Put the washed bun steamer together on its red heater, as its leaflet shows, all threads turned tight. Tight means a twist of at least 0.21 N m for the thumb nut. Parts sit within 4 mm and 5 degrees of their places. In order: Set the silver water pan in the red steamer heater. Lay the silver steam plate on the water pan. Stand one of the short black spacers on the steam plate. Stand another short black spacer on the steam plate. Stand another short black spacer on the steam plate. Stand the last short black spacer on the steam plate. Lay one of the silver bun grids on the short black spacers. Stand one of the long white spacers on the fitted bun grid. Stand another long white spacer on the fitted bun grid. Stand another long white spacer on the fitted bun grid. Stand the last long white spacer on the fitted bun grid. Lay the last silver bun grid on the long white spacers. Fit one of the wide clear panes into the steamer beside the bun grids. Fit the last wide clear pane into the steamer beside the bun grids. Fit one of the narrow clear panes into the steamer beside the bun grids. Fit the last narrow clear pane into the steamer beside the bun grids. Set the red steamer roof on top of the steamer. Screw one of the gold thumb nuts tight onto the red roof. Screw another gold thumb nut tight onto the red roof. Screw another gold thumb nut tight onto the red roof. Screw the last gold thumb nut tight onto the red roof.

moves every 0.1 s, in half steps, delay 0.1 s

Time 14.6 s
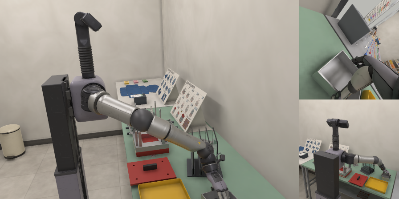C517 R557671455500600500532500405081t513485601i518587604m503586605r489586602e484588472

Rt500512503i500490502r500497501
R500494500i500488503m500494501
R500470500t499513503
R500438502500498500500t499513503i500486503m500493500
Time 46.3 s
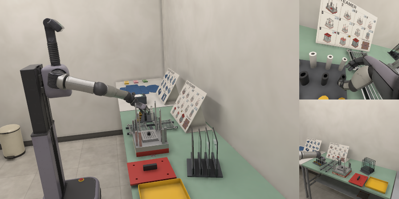C517 R480662694521590538589499454037t512514604i520564605m506564605r492534556e413594629

R496542502t500512500i500488500m500488500
R496542502t500512500i500488500m500488500
Rt500511500i500490500m500490500
Rt501503499i500498499m500498499
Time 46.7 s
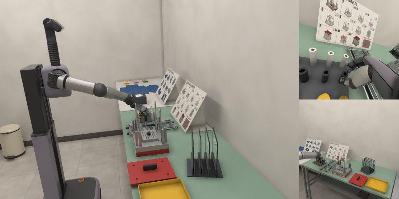C517 R480667694520590539589500454015t512525604i520553605m506553605r492534556e412596630

Rt501507497i499496498m499497498r500500498
Rt502514495i499494497m499495497
R498500502t501514495i499493498m499494497r500500497
Ri499492498m500493498
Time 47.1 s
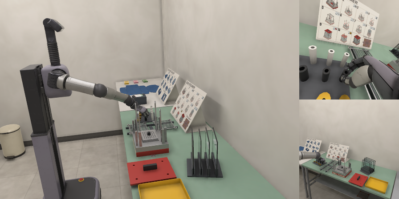C517 R480668694520590539589500454011t513528604i520552605m505551604r492534554e412597630

R498494502t501513496r500500498
R498470502m500493497r500500498
R498440500r500500498
R502400490500502500500
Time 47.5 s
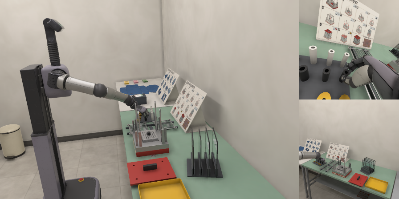C517 R479667694520590539589500454010t512528604i520551605m505551605r492534552e412596630

R504376474500504500500r500500498e507436448
R511374440498508500500e499436428
R518386406496512502500
R524398382496516502500i498492497r500501498
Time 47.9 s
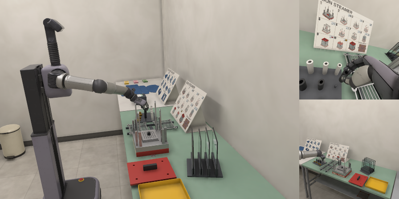C517 R481648688522590538587500451010t512528604i520551605m505551605r492534549e413585619

R528404370496518502500
R528406368496518502500
R528406368496518502500e469456423
R528406368496518502500t502514495r500501499e467466429
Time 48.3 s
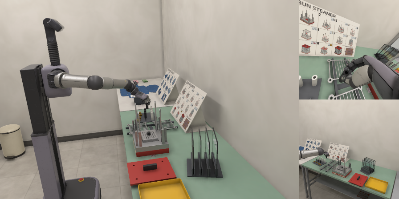C517 R486633667524591534582499443011t512528604i520551605m505551605r492535548e409576606

R528406368494518502500
R528406368494518502500
R528404368494518500500
R528406368496518500500
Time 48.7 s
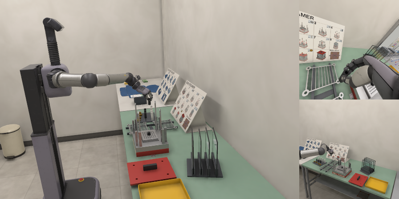C517 R491618646526592529576499435010t512528604i520551605m505551605r492536547e404570597

R528406368496518500500e473474466
R528408370496518502500e478476476
R526414376496516502500e484480484
R520442400496514502500
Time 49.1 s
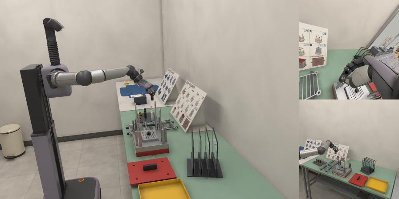C517 R495605627528593525571498429010t512528604i520551605m505551605r492536547e401567593

R513474430496510500500
R507494462
hold
hold
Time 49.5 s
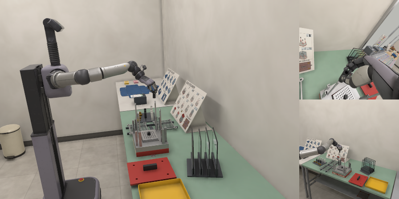C517 R498599613529593522566497425010t512528604i520551605m505551605r492536547e400565592

hold
hold
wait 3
R496498504
hold
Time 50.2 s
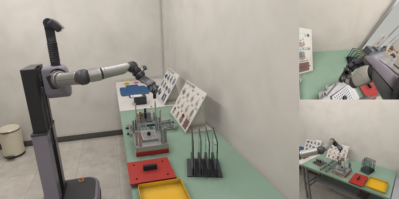C517 R498599612529593521566497425010t512528604i520551605m505551605r492536547e400565592

hold
hold
R498508502504500496500
R498520502506500492500
R498526502506500492500
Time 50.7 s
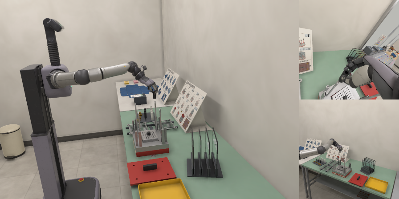C517 R498600613531592523566497425010t512528604i520551605m505551605r492536547e399566591

R498524502
R498520502
R498518502
hold
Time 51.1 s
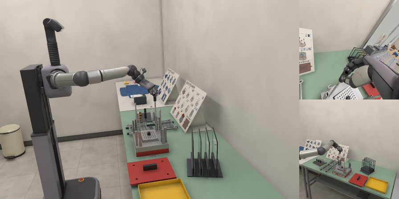C517 R499604613533591524566496425010t512528604i520551605m505551605r492536547e399568590

hold
R496500502
hold
hold
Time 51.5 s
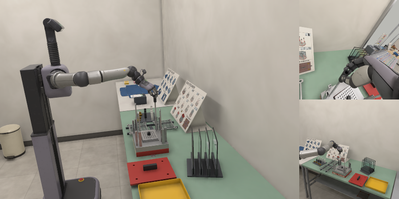C517 R498605613533591524566496425010t512528604i520551605m505551605r492536547e398568589

hold
R500506502498500506500
R500514504496500510500
R500530504496500512500
R500544504496500512500
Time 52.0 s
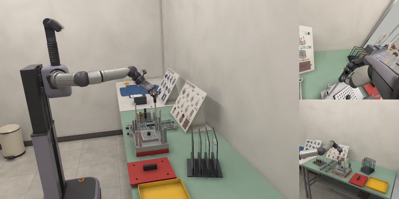C517 R498607613530593523566498425010t512528604i520551605m505551605r492536547e400568591

R498568502t501510497i499493498m500495498r500501500
R500592502498500506500t501509497i499494498e510538508
R498604502t501508498m500496499
R498610502
